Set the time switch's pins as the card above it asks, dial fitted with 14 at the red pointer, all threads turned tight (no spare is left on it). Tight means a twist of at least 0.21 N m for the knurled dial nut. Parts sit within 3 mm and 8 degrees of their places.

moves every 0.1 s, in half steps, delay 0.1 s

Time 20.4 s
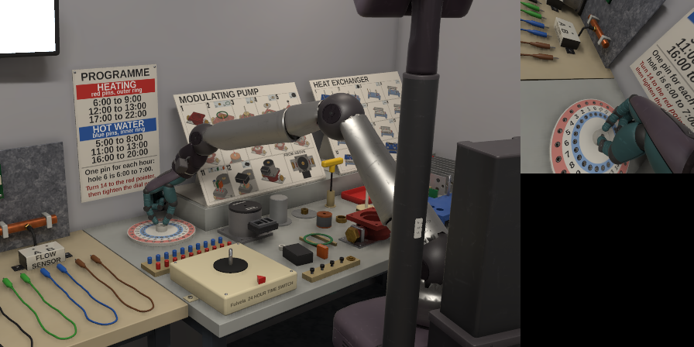C516 R441635610500600500402500518002t516535623i516559624m507544570r490541563l479540557e545562568

R503430497t499495502i499504501m500500502r500500501l500500501
R503438497500502500500t500499502i500501502m500500505r500499504l500499504
Rt500501501
R502486499t500504500i500496500
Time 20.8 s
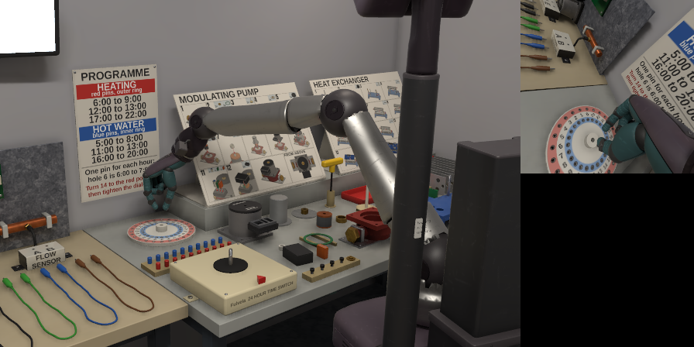C516 R442625610500600500402500519003t515533624i516559626m507544573r491540565l479539559e546559566

Rt500505500i501494500
Rt500504500
Rt500504500i501495499
Rt500493500i499505500
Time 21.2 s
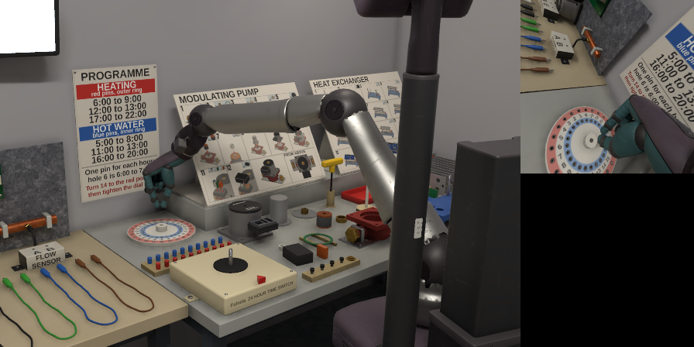C516 R441625610500600500402500519000t516539624i517553626m507544574r490540566l478539560e546559565

R504502499t500481500i498523500
R504506499t499480500i498523500
R504514500
R503520501t500494500
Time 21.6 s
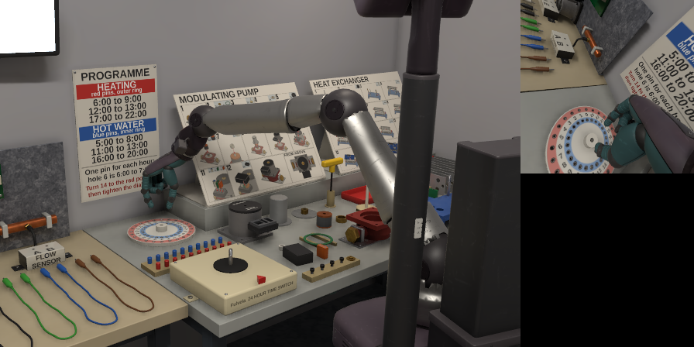C516 R442625610500600500402500519022t515521625i515573626m507544574r490540566l478539560e546559565

R503528501
R503532501
R504534500
R503534501
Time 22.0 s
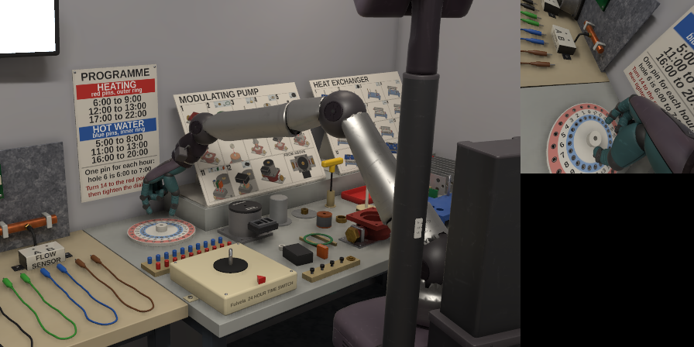C516 R442630610500600500402500519027t515518625i515576625m507544574r490540566l478539560e546560566

R503532501
R503530501
R504526500
R504520499
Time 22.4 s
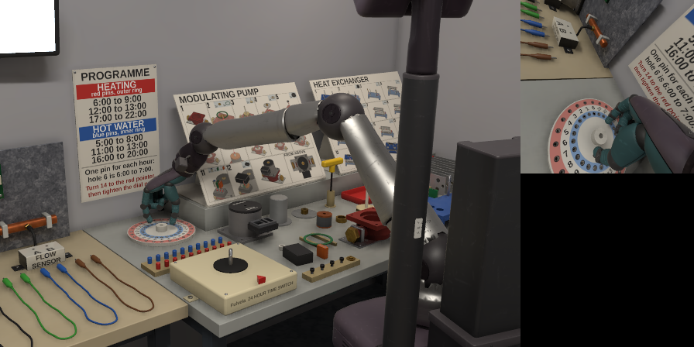C516 R442636611500600500402500519027t515518625i515576625m507544574r490540566l478539560e545562568

R502512499
R502506499
hold
hold
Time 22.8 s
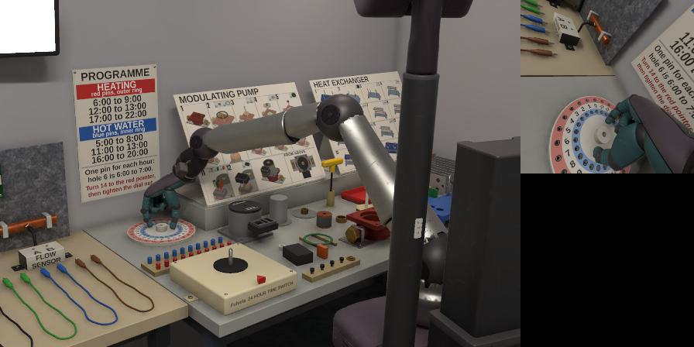C516 R442639611500600500402500519027t515518625i515576625m507544574r490540566l478539560e545562568

hold
Rt500506500i500494500
hold
Rt500506500i500494500
Rt500505500i500494500
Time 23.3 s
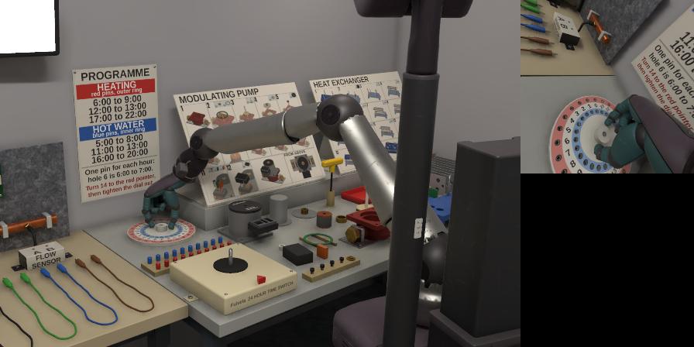C516 R442639611500600500402500519020t515523625i515571626m507544574r490540566l478539560e545562568

Rt500504500i500494500
Rt500504500i500494500
Rt500502500i500499500
Rt500508498i501491498m500500499r500500499l500500499
Rt501516495i503483494m500500497r500500497l501500497
Rt502522493i504478492
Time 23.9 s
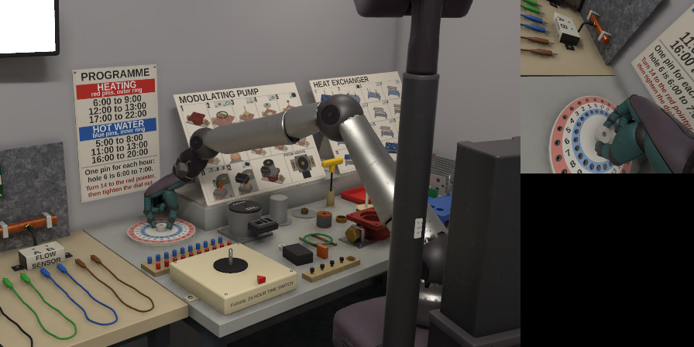C516 R442639611500600500402500519013t515527625i515566626m507544574r490540566l478539560e545562568

Rm500500497r500500497l501501497
R502492499t501522493i503479493m500500497r500500497l501500497
R502482499m500500497l500500498
R502468499t502522493m500500497r500500497l500500498
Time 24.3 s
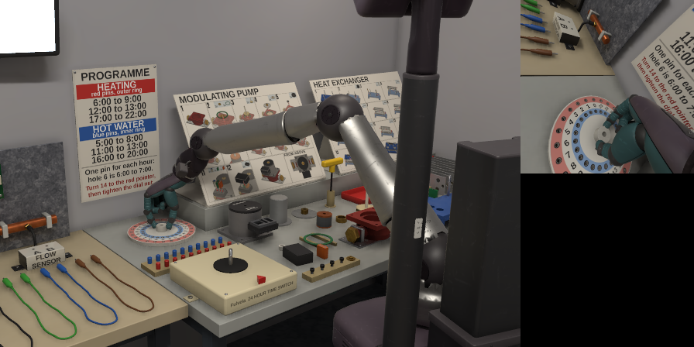C516 R442639611500600500402500519012t515528624i515564625m507544570r491540562l479540556e545562568

R503454497
R501438497m500500497r499501497l500501498
R502424499499504503500
R502412499501518502500m500500497l500501498
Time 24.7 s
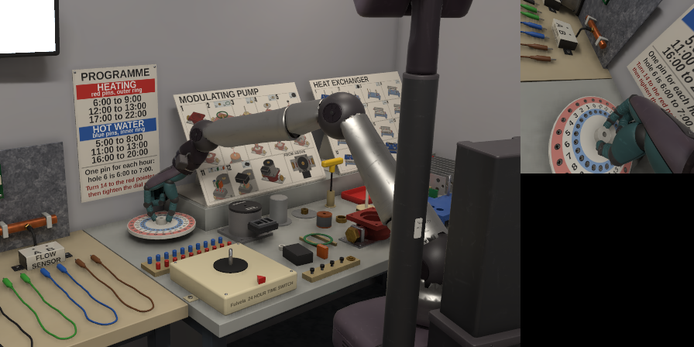C516 R442633611500600500402500519011t515528624i515564625m507544567r490540559l479540553e545561567

R505408496500532500500
R513410482500542500500m500501498r500501499l500501499
R523420470500546500500
R536444453500546500500
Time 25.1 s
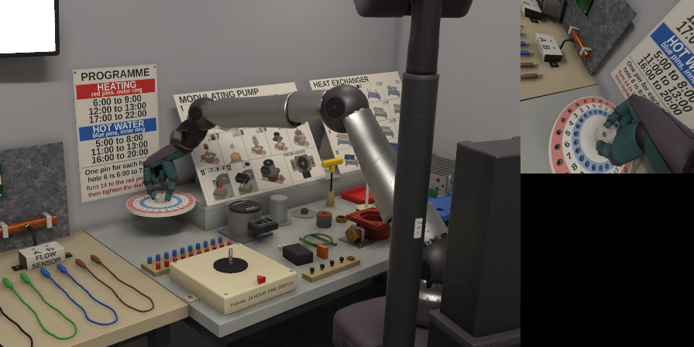C516 R442618610500600500406500533012t515528624i515564625m507544564r490541557l478541552e546555560

R545466438500546500500r500502499
R552486427500548500500
R555492424500548500500
R557496423500548500500
